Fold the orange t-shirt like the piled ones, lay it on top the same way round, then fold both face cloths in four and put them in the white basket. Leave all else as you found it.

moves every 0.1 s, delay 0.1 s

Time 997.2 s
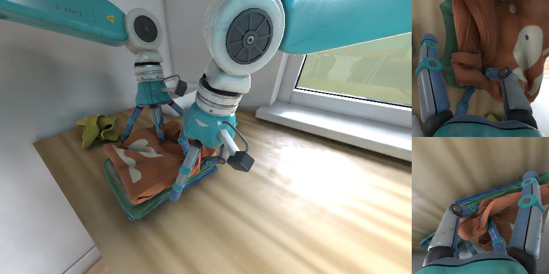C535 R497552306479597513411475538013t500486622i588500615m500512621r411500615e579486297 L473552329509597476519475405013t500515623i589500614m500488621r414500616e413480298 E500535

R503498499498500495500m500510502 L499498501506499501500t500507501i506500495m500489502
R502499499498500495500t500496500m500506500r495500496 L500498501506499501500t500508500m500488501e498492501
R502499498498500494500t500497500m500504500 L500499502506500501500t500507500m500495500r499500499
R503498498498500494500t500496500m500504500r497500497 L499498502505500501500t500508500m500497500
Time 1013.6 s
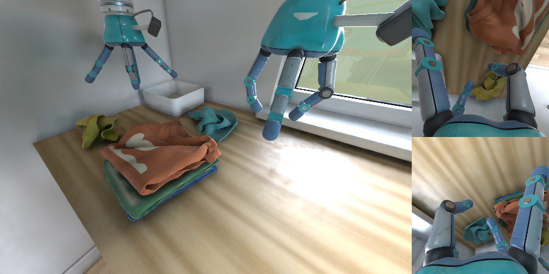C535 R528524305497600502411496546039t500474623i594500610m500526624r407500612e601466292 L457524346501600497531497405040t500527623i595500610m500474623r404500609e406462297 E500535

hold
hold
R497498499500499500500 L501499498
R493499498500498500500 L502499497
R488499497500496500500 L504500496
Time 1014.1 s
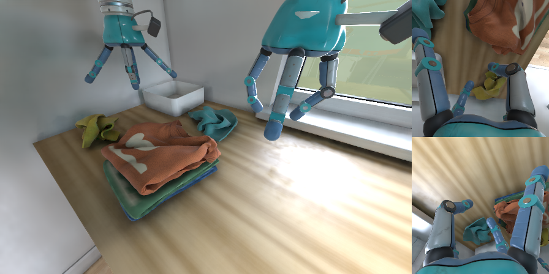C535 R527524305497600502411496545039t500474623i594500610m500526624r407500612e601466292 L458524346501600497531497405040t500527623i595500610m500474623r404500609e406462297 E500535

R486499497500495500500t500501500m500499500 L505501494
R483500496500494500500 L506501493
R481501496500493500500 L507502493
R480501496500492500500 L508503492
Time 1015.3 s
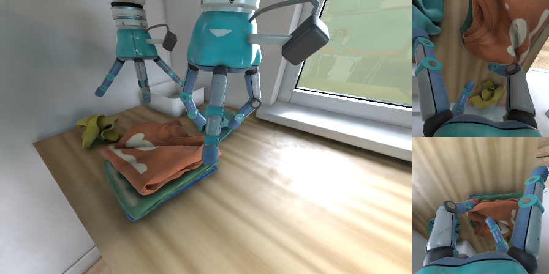C535 R503528301496600500401496515033t500477623i594500611m500523623r407500612e579469299 L466530338501600497531497405040t500527623i595500610m500474623r404500609e408464298 E500535

R482505497500493500500t500499500i502500498m500500501r497500497 L506506493
R482505498500492501500t500503499m500495498r498500498 L506506493
R482505498500492501500t500499501m500501501r498500498 L506505494
R483505498501493500500t500503499i499500500m500495498r499500500e482501500 L506505494
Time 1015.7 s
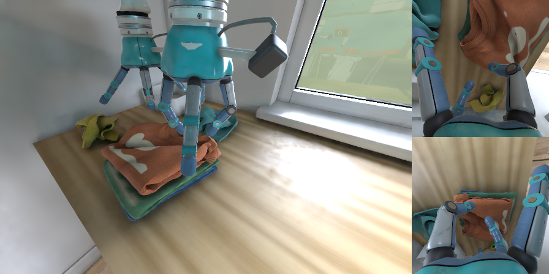C535 R496530301495600499400495503028t500479622i595500609m500520622r405500610e571472299 L469533335501600497531497405040t500527623i595500610m500474623r404500609e409465298 E500535

R483505498501493500500t500500501i501500499m500501501r499500499e482499500 L505506494
R482506498t500504499i500500501m500495499r501500501e482503499 L505507493
R481507499t500501501i502500499m500501501r500500499 L506507493t500499500m500502500
R480508500t500504499i499500501m500495498r499500499 L506507494m500501500
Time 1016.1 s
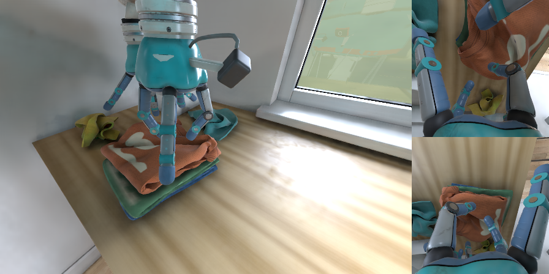C535 R488533301495600500400495495023t500481622i596500608m500518622r406500610e563472299 L471536333501600497531497405040t500526623i595500610m500474623r404500609e410467298 E500535

R481510500t500500501i499500500m500501501r498500498 L506509493m500501500
R482511500t500503499m500496499r498500498 L506509494
R484512499t500500501i501500499m500501502 L505509494m500501500
R488512498t500503499i501500500m500496499 L503510496t500499500
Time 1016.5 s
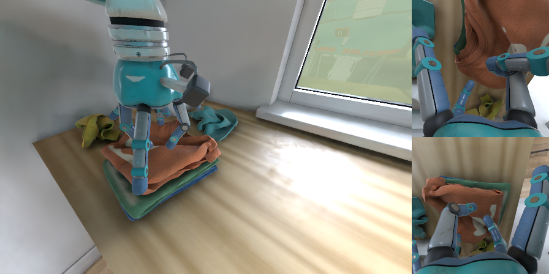C535 R480538301496600500400496496019t500483622i595500609m500516622r407500611e555475298 L473540331500600497531497405037t500525623i595500610m500475623r404500609e411469299 E500535

R490512497t500499501i501500500m500502501 L505510496
R492514496r496500497 L506510497
R493515495r496500496 L507510498t500503501
R493515495t500499500r496500496 L507510498t500504501
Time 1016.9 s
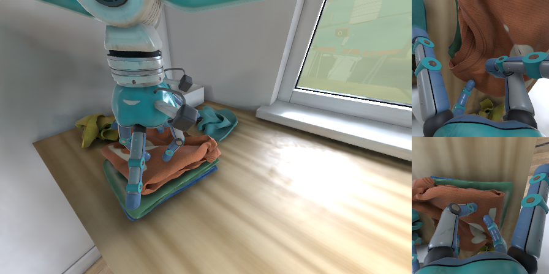C535 R478545301495600500400495499021t500483623i596500608m500517623r406500611e552479297 L472546330501600497530497405033t500521623i595500610m500476623r404500609e411472299 E500535

R493513496r497500497 L507509497t500505501
R494511497r497500497 L508506497t500506501
R495508498 L508504498
R495504498499494500500 L508501497t500507500m500499500
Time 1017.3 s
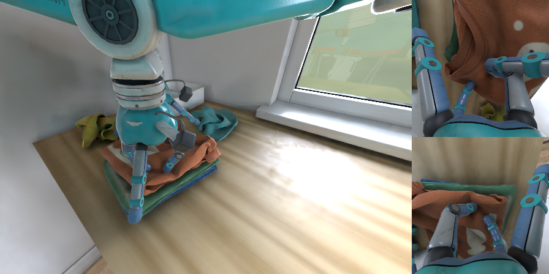C535 R477551300495600501400495500021t500483623i596500609m500517623r403500607e551483296 L472551331501600497529497404033t500522623i595500610m500476623r404500609e411475299 E500535

hold
Lt500507501
Lt500508501m500497501
hold
R495500498t500499501 Lt500508501m500497502
R494500497 Lm500497502
R494500495499493499500m500501501
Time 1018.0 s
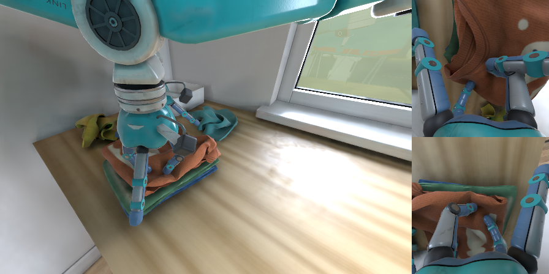C535 R477551300494600501400494500021t500483623i596500609m500517623r402500607e551484296 L472551331501600498529497404034t500524623i595500610m500476622r404500609e411476299 E500535

R493500494t500498501 Lm500496502
R492500493498492499500
R492501491498491499500
R491501490498491499500 Lt500506502
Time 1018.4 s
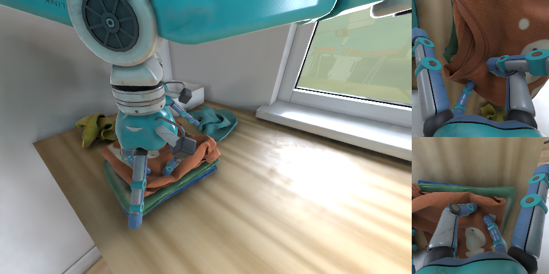C535 R477552299495600501400495500021t500483623i596500609m500517623r402500606e551484296 L472551331501600498529497404036t500525623i595500610m500476623r404500609e411476298 E500535

R491500489498491499500r501500501
R490500488498490499500r501500502 L509498498499497500500
R491499490r502500502 Lt500503500m500497501
R491499488r502500502
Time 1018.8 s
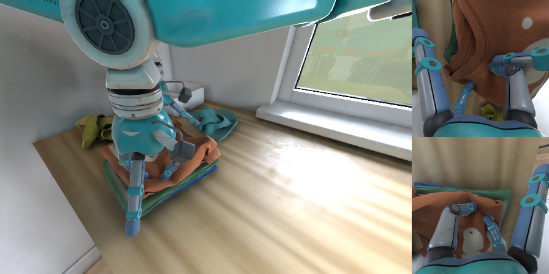C535 R477552297495600500400495498021t500482623i596500609m500517623r403500607e550485296 L472551330501600497528497404039t500527624i595500610m500475623r404500609e411476298 E500535

R492499487t500499500m500502501r502500502 Lt500503500
R499500492m500503501r498500498 Lt500498499m500502500
R500501492 Lt500491498i500500499m500510497r501500501
R500500493 Lt500486495i498500502m500518492r503500503
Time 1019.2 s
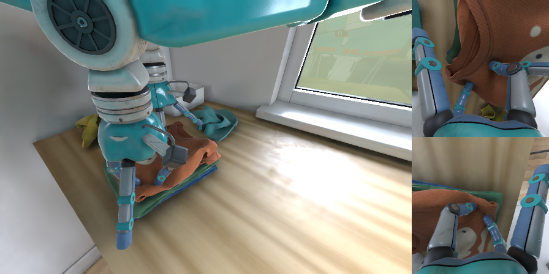C535 R474552293495600499400495492023t500481623i596500609m500518623r406500611e548485295 L474551330501600497530497405043t500529624i595500610m500473624r404500609e413476299 E500535

R500500493r497500497 Lt500484493i495500504m500523489r506500505
R501500494t500501500m500501500 Lt500491496i495500504m500514494r507500505
R501500495 Lt500499500i494500504m500502500r506500504
Rr498500498e499498500 Lt500502502i495500504m500497503r505500504
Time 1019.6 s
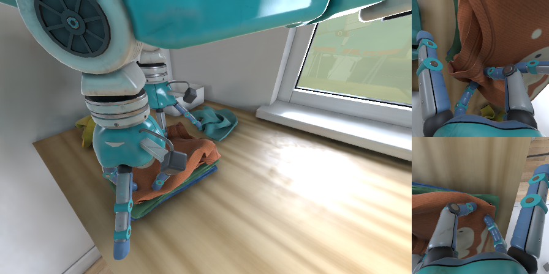C535 R474552291495600499401495491023t500482623i596500609m500519624r406500610e547485295 L474551330501600497530497405012t500516619i590500614m500490617r409500613e413476299 E500535

Lt500502502m500496503r506500504
Rm500499500 Lm500496503r505500503
Lt500501501i502500498r500500499
Rr498500498 Li505500496m500497502r498500498
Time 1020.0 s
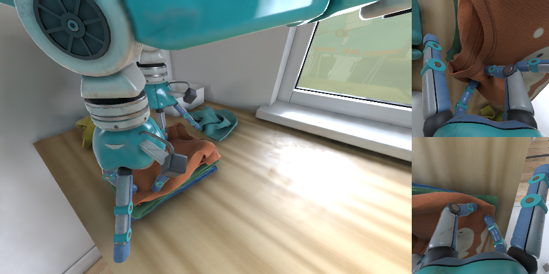C535 R474553291496600499401495491023t500482623i596500609m500519623r406500611e547484295 L474551330501600497530497405019t500519621i586500617m500487620r416500618e413476299 E500535

Lm500497502r495500497
Li502500498m500496502r495500497
Rr498500498 Lt500500501i502500499r495500497
Lt500501501i502500498r496500497
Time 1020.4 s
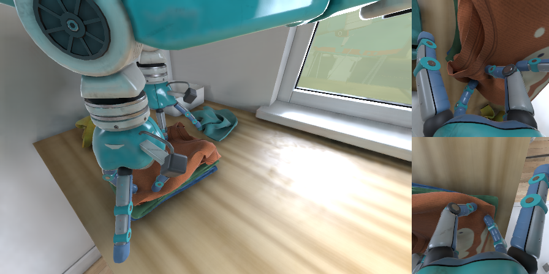C535 R474553291495600499401495490022t500482623i596500609m500518623r407500612e547484295 L474551330501600497530497405021t500520622i589500614m500485621r411500615e413476299 E500535

Rm500499499
Rr498500498 Li502500498r498500498
R500496499r496500496 L500496500i502500498m500497501
R500491499t500499501 L500491500i503500498m500496501r497500498
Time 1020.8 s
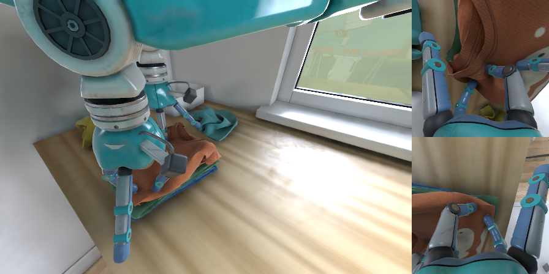C535 R474553291496600499401495490022t500482623i596500609m500518623r409500613e547484295 L474551330501600497530497405023t500520623i590500614m500484621r408500612e413476299 E500535

R501485499t500499500 L500485499t500505500i504500497m500491501r496500497
R501481500t500499500m500501501 L500480499t500503500m500494501
R500478500 L500478500t500505500m500493501
R500477499 L500478500i503500497
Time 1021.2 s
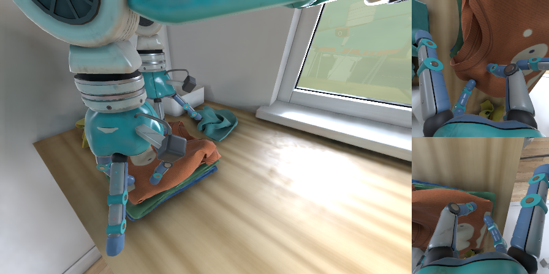C535 R474546291495600499401495490023t500481623i596500609m500518623r408500612e548482296 L474545330501600497530497405033t500524623i593500612m500477623r404500609e412473299 E500535

R502479499500501500500t500499500m500501500 L500479500i503500497e499486500
R504482500500503500500t500500499 L499482500i503500497
R506483500500504500500t500498500m500502500 L498484501
R509484500500504500500t500499500m500501500 L497485503
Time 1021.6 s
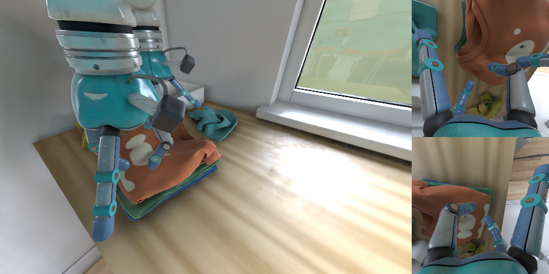C535 R475538291495600499400495493025t500481623i596500609m500519623r408500612e549477297 L474537330501600497530497405039t500526623i593500612m500474623r404500609e411467299 E500535

R512485500500503500500t500498500m500502500 L495485504
R516485501500503500500t500499500m500501500 L494486505
R519486501500504500500t500498500m500503500 L493487506
R521487501500504500500t500499500m500501500e522489504 L492488507
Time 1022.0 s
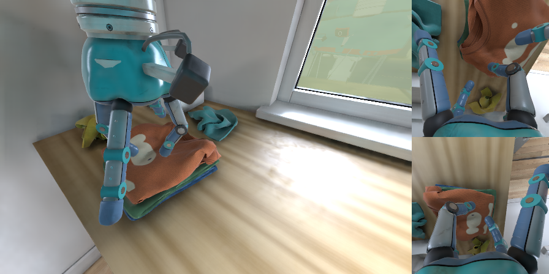C535 R481532291495600499400495498028t500479623i596500609m500521623r408500612e555474298 L471531333501600497530497405039t500526623i593500612m500474623r404500609e410464298 E500535

R524488501500503500500t500498500m500503500 L491488508
R527488502500503500500t500499500m500501500 L490489509
R530489502500504500500t500498500m500502500 L489490510
R532491502500504499500t500499500m500501500 L488492510
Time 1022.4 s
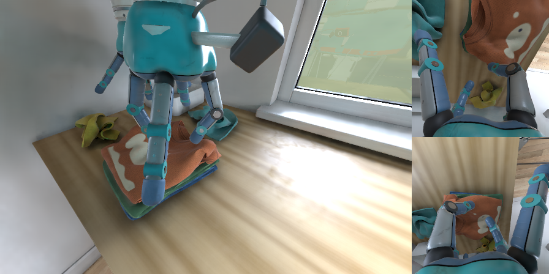C535 R492526292494600500400494504032t500477623i596500609m500523623r408500612e565469299 L467526336501600497530497405039t500526623i593500612m500474623r404500609e408462298 E500535

R535492502500503499500t500497500m500502500 L487493511
R537493503500503500500t500499500m500501500 L486494512
R536495502500503500500t500498500m500502500 L486495512
R532496502500503500500t500499500m500501500 L487496511
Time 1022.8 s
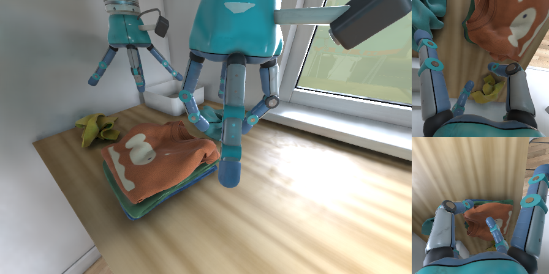C535 R508524293494600500401494509036t500475623i596500609m500525623r408500612e581468298 L462524342501600497530497405039t500526623i593500612m500474623r404500609e406461297 E500535

R526497502500503500500t500498500m500502500 L489497509
R521498501t500499500 L492498507
R514499500 L495498504
hold
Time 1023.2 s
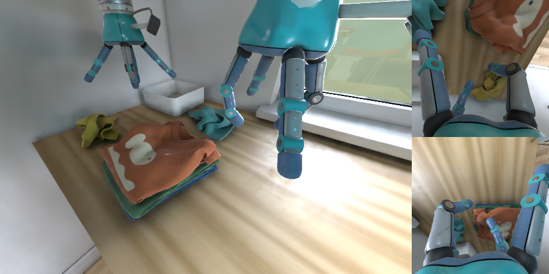C535 R518523294494600501401494512039t500473623i596500609m500526623r408500612e593467295 L457523346501600497530497405039t500526623i593500612m500474623r404500609e406462297 E500535

hold
hold
hold
R500499503500503499500
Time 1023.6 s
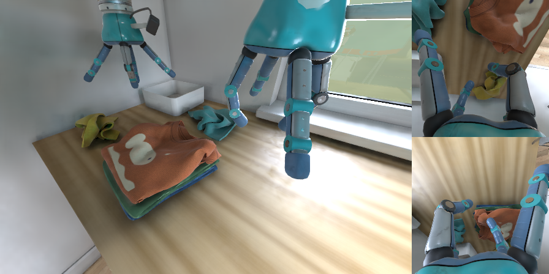C535 R519523294494600500401494512040t500473623i596500609m500527624r408500612e594467295 L457523346501600497530497405039t500526623i593500612m500474623r404500609e406462297 E500535

R500499508500506499500t500501500m500499500
R500499512499509500500
R500499515499511500500m500498499
R500500519500514499500m500499500r497500497
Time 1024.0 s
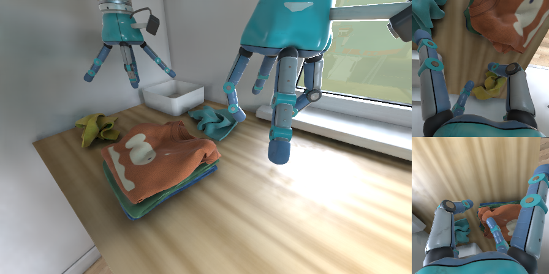C535 R519523298495600500403495522038t500474623i596500609m500526623r408500612e594467295 L457523346501600497530497405039t500526623i593500612m500474623r404500609e406462297 E500535

R500500522500516499500t500501500m500498500r496500496
R500500523500517499500m500499500r497500497
R500501522500516499500r496500496
R499502521500516499500r497500497
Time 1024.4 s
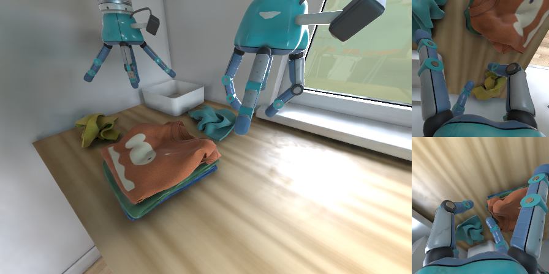C535 R519524308497600500410497544036t500475623i596500609m500525623r408500612e593467295 L457523346501600497530497405039t500526623i593500612m500474623r404500609e406462297 E500535

R499502520500517499500m500499500r496500496
R499502520500517499500t500501500r497500497
R498502520500516499500r496500496e492498502
R498502519500516499500t500504499i499500500m500494498r496500497
